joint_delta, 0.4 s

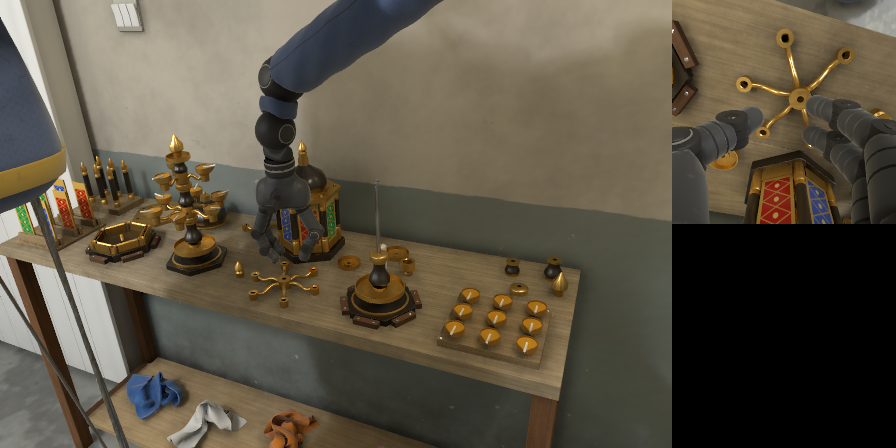R joints 81 21 -119 107 -60 -19 57, 601 -26 92, 3 2 -100, -45 89 0, 38, tips 0 -31 176, 15 29 178, -15 29 178. Torso joints 909. Camera -68 -799 643, 65 62 -44, 67 -74 -6

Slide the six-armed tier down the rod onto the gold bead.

R481467497460500511465501t500500500i500500500m500500500
